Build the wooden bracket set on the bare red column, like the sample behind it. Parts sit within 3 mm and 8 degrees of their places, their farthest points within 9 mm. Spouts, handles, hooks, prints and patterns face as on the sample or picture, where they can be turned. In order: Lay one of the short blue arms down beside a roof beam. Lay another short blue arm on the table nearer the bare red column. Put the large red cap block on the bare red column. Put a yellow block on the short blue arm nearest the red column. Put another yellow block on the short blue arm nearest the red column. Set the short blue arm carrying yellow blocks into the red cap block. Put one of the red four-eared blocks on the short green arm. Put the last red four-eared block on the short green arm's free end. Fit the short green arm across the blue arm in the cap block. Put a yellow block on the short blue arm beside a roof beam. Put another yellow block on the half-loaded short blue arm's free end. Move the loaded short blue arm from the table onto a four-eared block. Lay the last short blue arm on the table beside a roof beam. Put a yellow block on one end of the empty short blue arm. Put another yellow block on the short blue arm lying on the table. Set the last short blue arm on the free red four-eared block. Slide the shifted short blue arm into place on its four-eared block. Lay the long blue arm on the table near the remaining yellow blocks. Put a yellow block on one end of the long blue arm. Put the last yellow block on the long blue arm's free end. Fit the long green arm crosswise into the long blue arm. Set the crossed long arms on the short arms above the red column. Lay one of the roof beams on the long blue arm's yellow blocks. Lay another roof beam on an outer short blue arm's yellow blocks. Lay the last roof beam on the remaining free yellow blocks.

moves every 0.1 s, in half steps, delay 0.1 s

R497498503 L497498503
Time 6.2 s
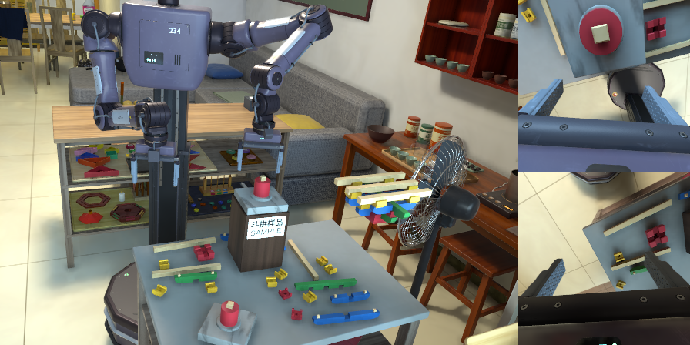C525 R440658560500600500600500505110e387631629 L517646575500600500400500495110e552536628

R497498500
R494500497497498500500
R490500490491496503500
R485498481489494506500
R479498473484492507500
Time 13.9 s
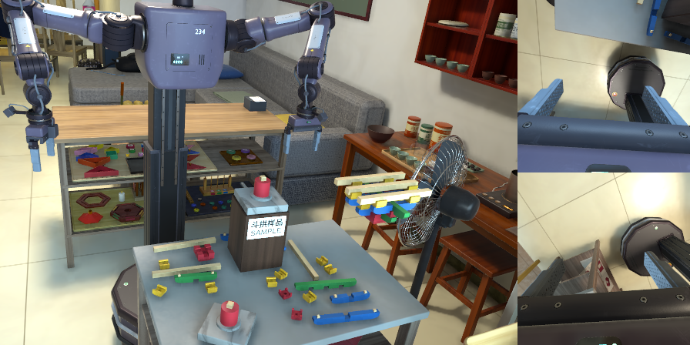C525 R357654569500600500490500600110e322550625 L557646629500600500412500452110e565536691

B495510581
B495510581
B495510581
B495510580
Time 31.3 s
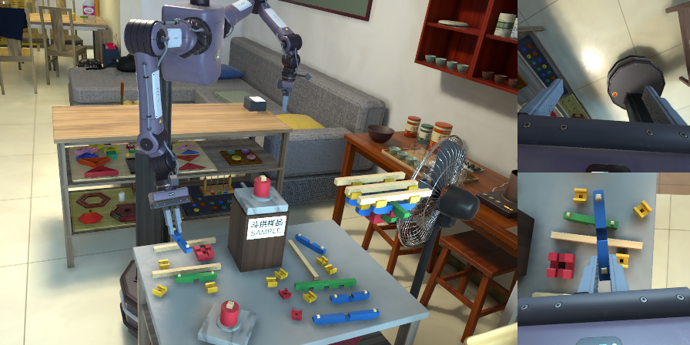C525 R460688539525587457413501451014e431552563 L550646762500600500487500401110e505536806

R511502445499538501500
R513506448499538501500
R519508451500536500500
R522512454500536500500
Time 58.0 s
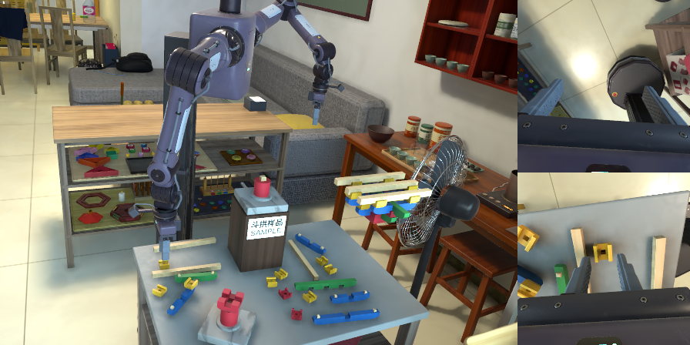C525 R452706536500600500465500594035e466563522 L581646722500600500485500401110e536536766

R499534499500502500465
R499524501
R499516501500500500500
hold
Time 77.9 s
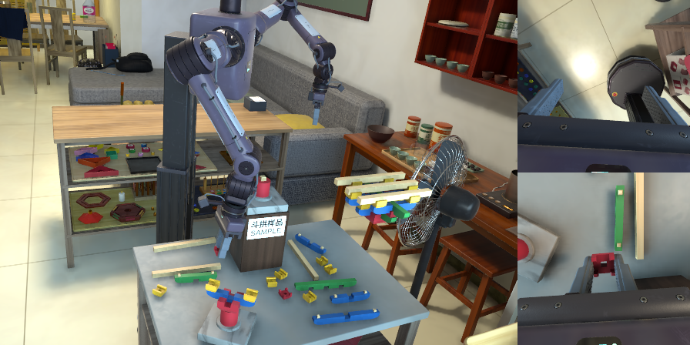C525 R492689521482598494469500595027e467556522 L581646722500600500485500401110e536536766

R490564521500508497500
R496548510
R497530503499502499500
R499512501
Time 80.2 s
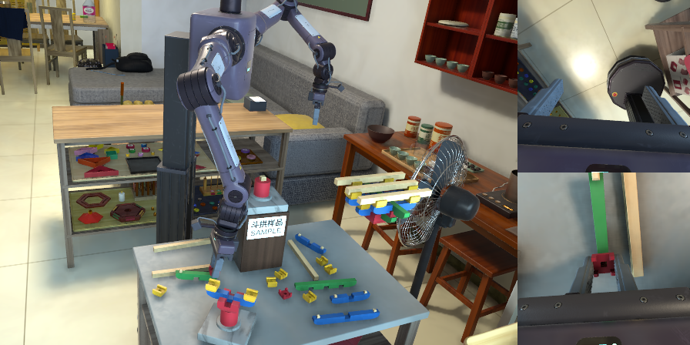C525 R490710526483599496475500597027e473572522 L581646722500600500485500401110e536536766

R492524500
R492526500
hold
hold
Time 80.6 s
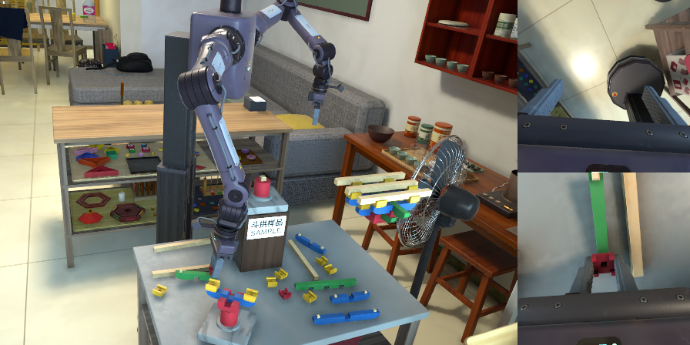C525 R490710526483599496475500597027e473573523 L581646723500600499485499401110e536536766

R496512501500500500500
R497500503500500497500
R497498503504500490500
R494496503506500483511
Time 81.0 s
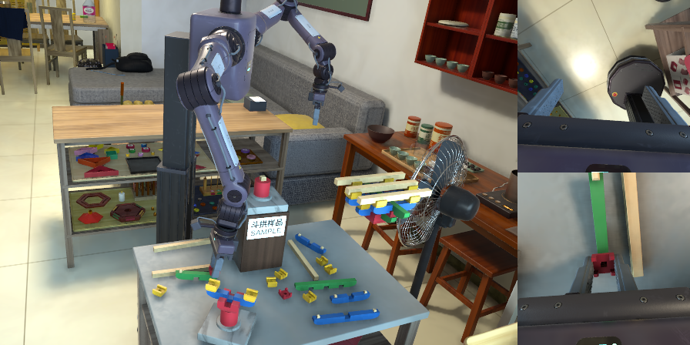C525 R490710526485599496475500597027e472572522 L581646722500600500485500401110e536537766

R493496501506500480500
R494496500506500480500
R497496500
hold
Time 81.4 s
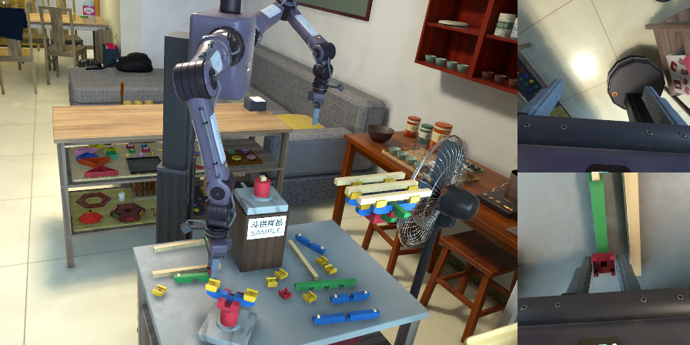C525 R489710526498600501475499597038e470567522 L581646722500600500485500401110e536537766

hold
hold
hold
hold
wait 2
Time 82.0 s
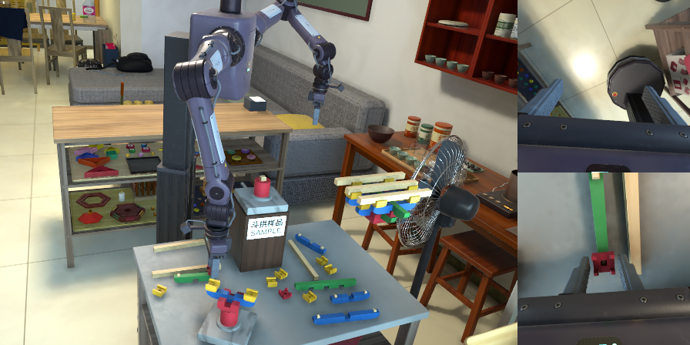C525 R489709526499600501475499597038e470567522 L581646722500600500485500401110e536536766

hold
hold
R499500501
hold
R497500503
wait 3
R499474501
R500450497501500499506
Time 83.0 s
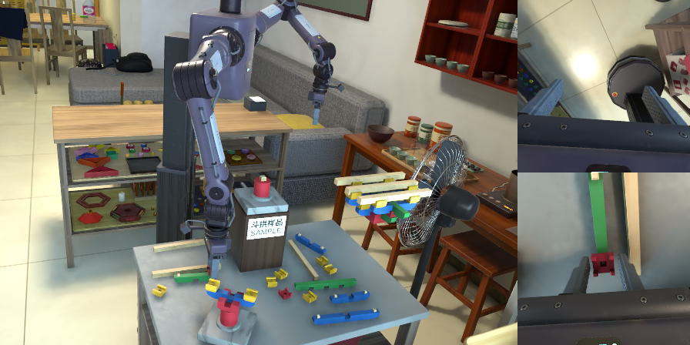C525 R489710526499600501475499597038e470567522 L581646722500600500485500401110e536536766

R510450482
R524462468500500500500
R544476451
R564488440500496500500
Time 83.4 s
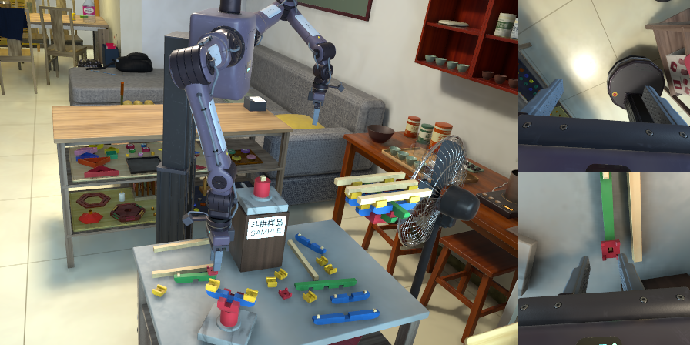C525 R492700522499600501475499597042e468559522 L581646722500600500485500401110e536536766

R581494457499490499500
R591494478499484499500
R596496493499482499500
R598500500499482499500
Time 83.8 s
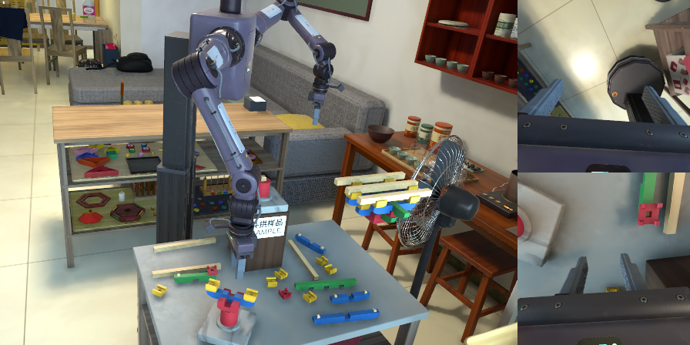C525 R509698512500600501468499595044e471564522 L581646722500600500485500401110e536536766

R598506503499482499500e547554505
R596510501499482499500e558552508
R583514500499486499500
R565518501499494501500
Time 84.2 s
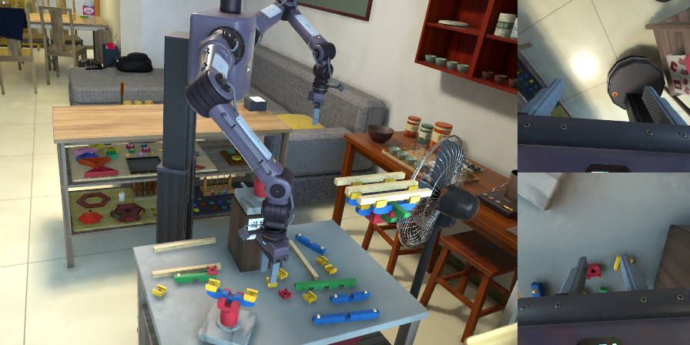C525 R532699512501600501455500589044e480576523 L581646722500600500485500401110e536536766

R542520503499498501500
R521518504
R506510503
hold
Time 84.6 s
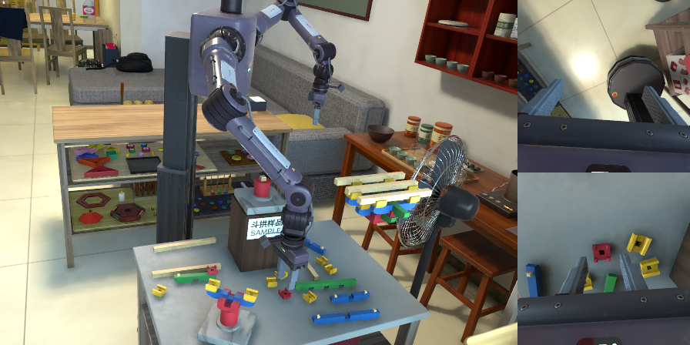C525 R542704512500600500452500588044e489583526 L581646722500600500485500401110e536537767

hold
hold
hold
hold
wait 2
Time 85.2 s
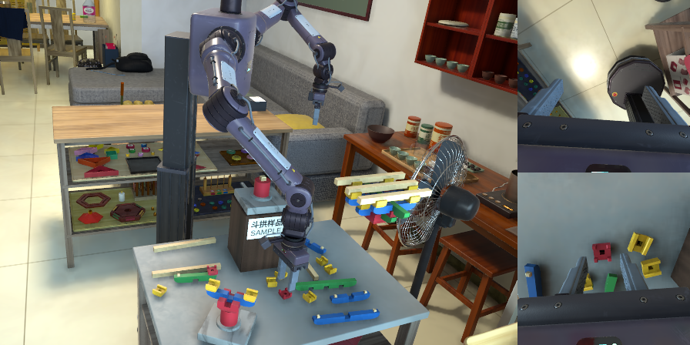C525 R543704512500600500452500588044e489584526 L581646722500600500485500401110e536537766

hold
R499514499
R501532496
R501538499
R500534500500500500460
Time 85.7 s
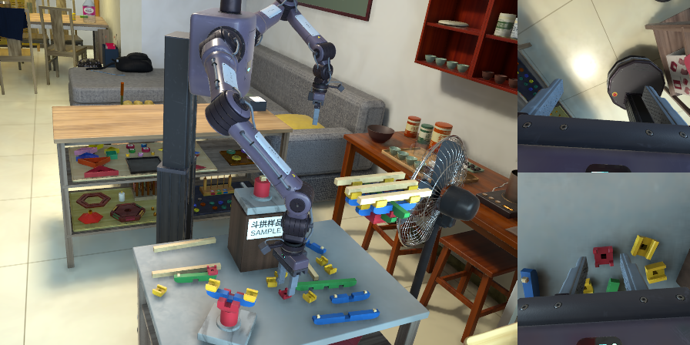C525 R543709512500600500452500588044e491586527 L581646722500600500485500401110e536537766

R499524501500500500460
R497514503499500499460
R497506503499500499460
hold
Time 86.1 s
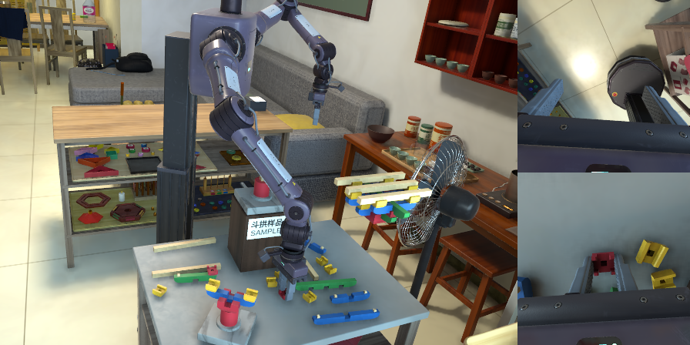C525 R543714512500600500452500588028e493590529 L581646722500600500485500401110e536537766

hold
hold
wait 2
R499488501
R499474501
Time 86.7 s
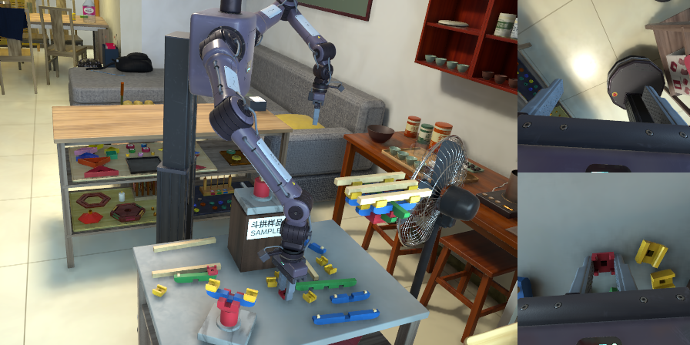C525 R543714512500600500452500588027e493591529 L581646722500600500485500401110e536536766

R497456500
R494448500
R477452500501502499500
R456460501503504497500
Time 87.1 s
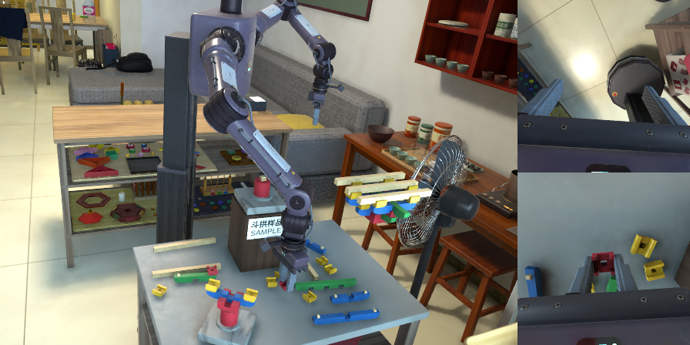C525 R542705512501600500452500588027e489585526 L581646722500600500485500401110e536537766

R431470501503508494500
R412478499503510494500
R402482500503510494500
R402486503503508494500
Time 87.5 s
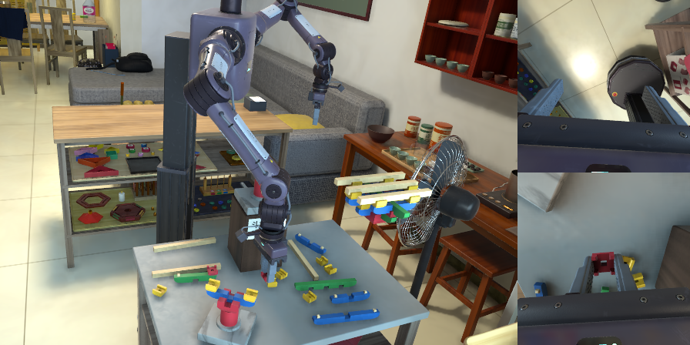C525 R526699511504600501458500591027e477573522 L581646722500600500485500401110e536537766

R404490505503508494500
R404494507503510494500
R404496513503510492500
R404498516503510492500
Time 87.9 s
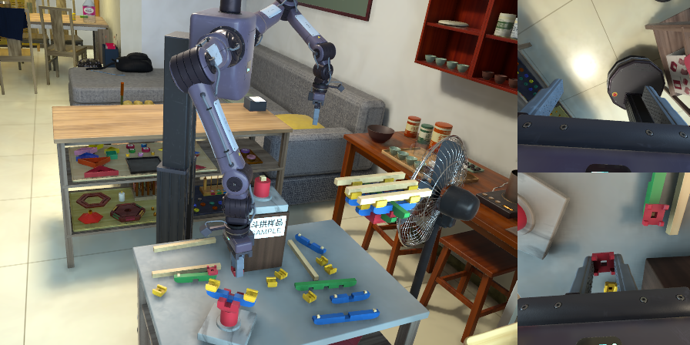C525 R504697512509600503464500593027e469561522 L581646722500600500485500401110e536536766

R404502516503510494500
R405506517503510494500
R405510517501510493500
R406514519501508493500
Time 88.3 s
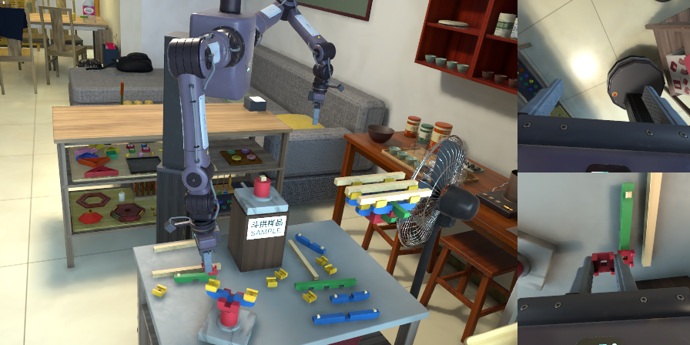C525 R483698516514599504472500596027e466554523 L581646722500600500485500401110e536536766

R419518517
R435520513500502500500
R456522512
R476518507
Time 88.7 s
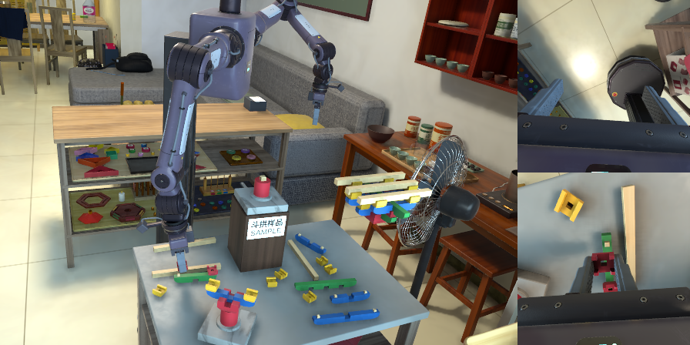C525 R467702519516599505475500597027e466558522 L581646722500600500485500401110e536536766

R490510504
hold
hold
hold
R499506501499500499500
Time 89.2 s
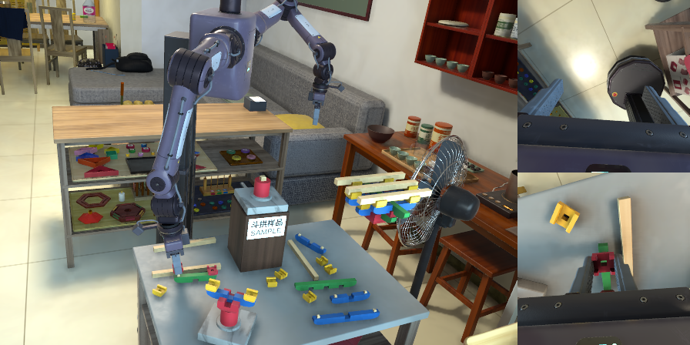C525 R465705520516599504475500597027e467562522 L581646722500600500485500401110e536536766

R500514500
R500514500
R499512501
R496510501
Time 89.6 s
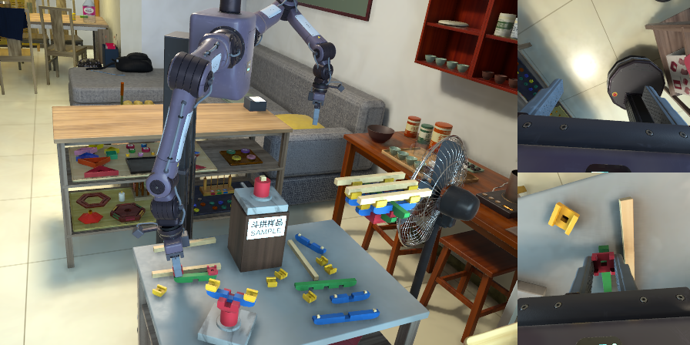C525 R465707519516599504475500597027e467564522 L581646722500600500485500401110e536536766

R494510500
R499516501
R504522504
R506524503
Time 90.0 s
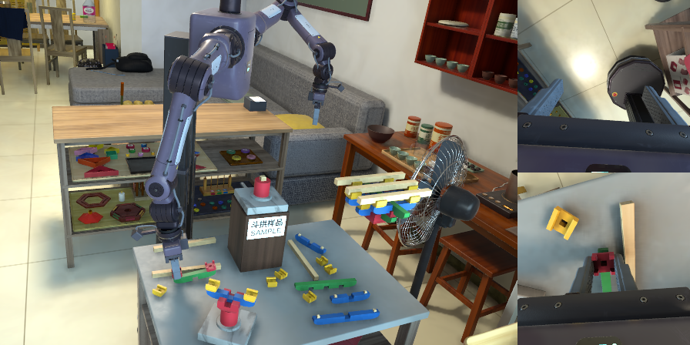C525 R464709519516599504475500597027e467567522 L581646722500600500485500401110e536536766

R507526504
hold
hold
hold
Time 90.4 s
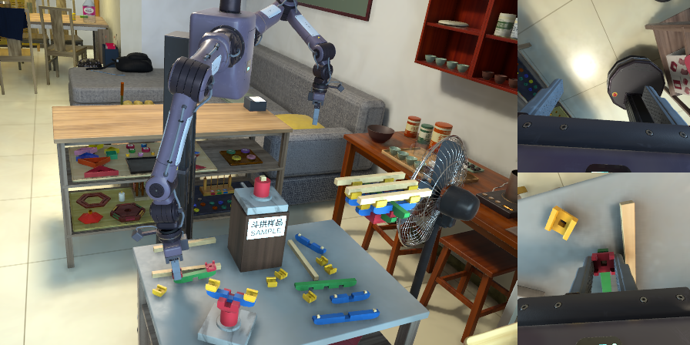C525 R464709520516599503475501597027e467568523 L581646723500600499485499401110e536536766

R503512503500500500500
R499500504499500501500
R499498504498500510500
R501498504497500517511
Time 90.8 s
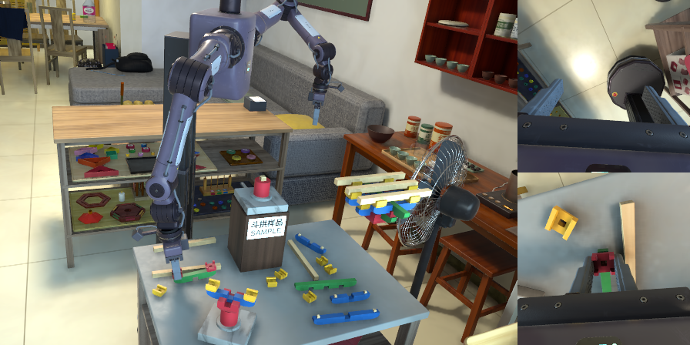C525 R464709520516599503475501597027e467567522 L581646722500600500485500401110e536537766

R503496503496500518500
R503496503497500517500
R501496501498500510500
hold
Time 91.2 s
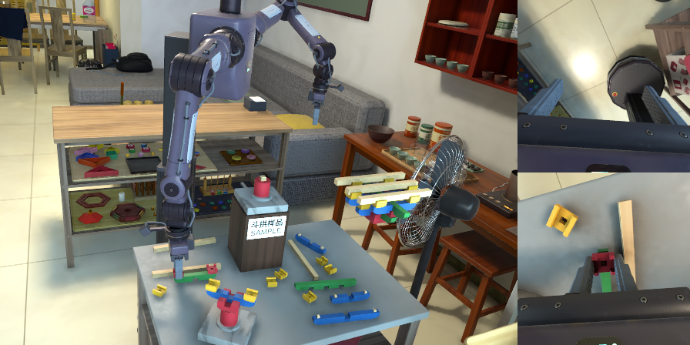C525 R465709520503600500475500597030e467564522 L581646722500600500485500401110e536536766

hold
hold
R499500501
hold
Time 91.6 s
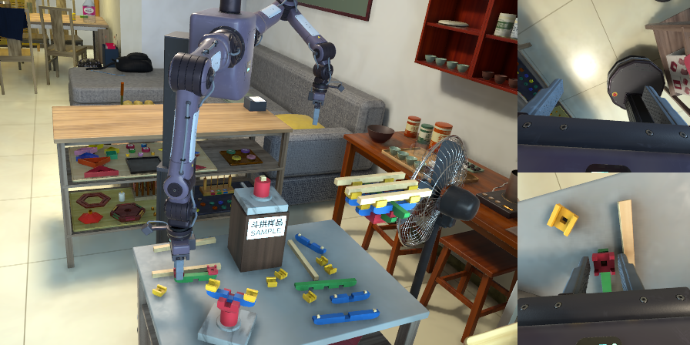C525 R465709520501600500475500597038e467563522 L581646722500600500485500401110e536536766

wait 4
R499502501
hold
hold
R499498501499500501500
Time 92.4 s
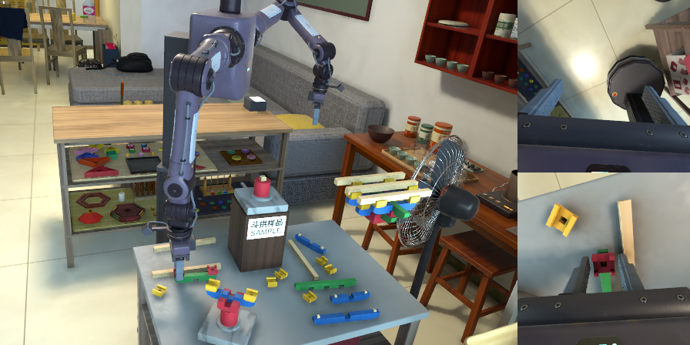C525 R465709520501600500475500597038e468564522 L581646722500600500485500401110e536536766

hold
R499494501
R499474501
R501452501500500500493
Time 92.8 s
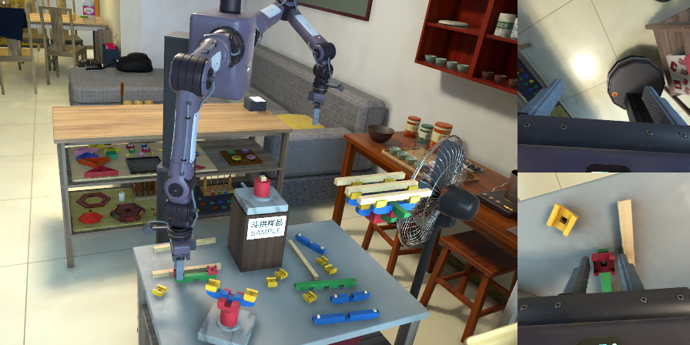C525 R465709520501600500475500597038e467563522 L581646722500600500485500401110e536536766

R507446504e480446505
R518452507e482454507
R547470513
R566488519501498501500
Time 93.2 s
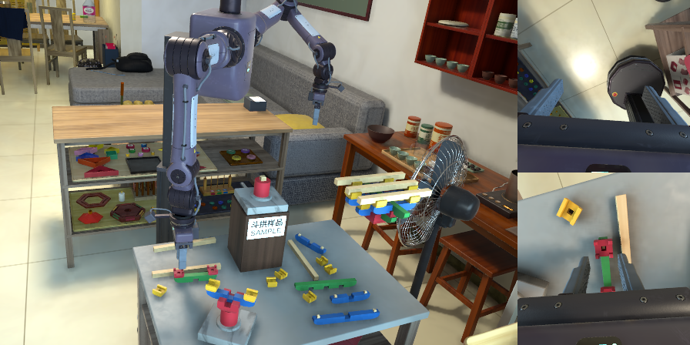C525 R468698520501600500475501597034e464553523 L581646722500600500485500401110e536537766

R568506518
R549520513
R525526509
R506524506
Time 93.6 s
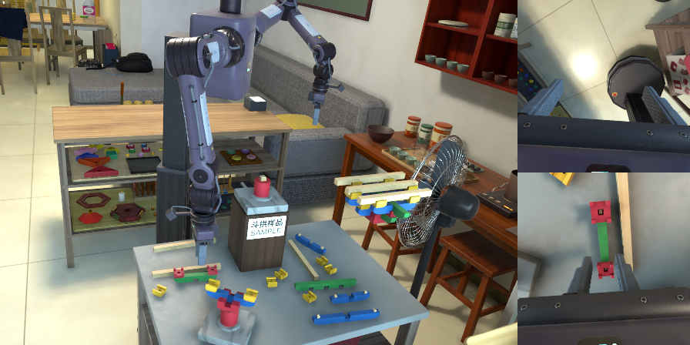C525 R481699524500600500474500597031e465555523 L581646722500600500485500401110e536537766

R496514504
hold
hold
hold
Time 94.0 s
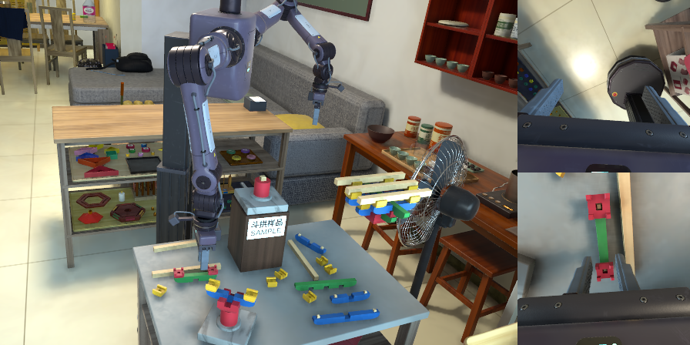C525 R482702524500600500474500597031e467559522 L581646722500600500485500401110e536537766

hold
R501516501
R501532501499502501500
R499538501
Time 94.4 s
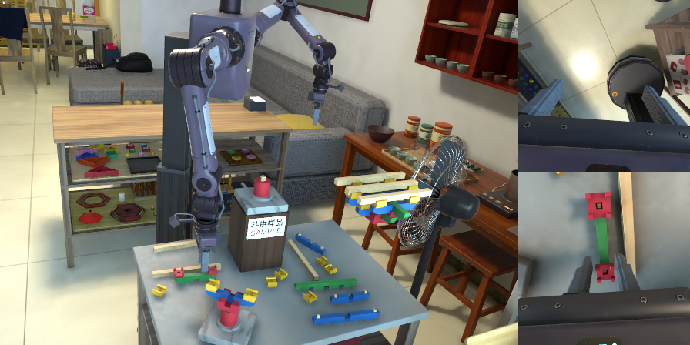C525 R482705525500600500474500597031e467560522 L581646722500600500485500401110e536537766

R500534500499500499469
R499524501
R497514500500500500500
R497506500
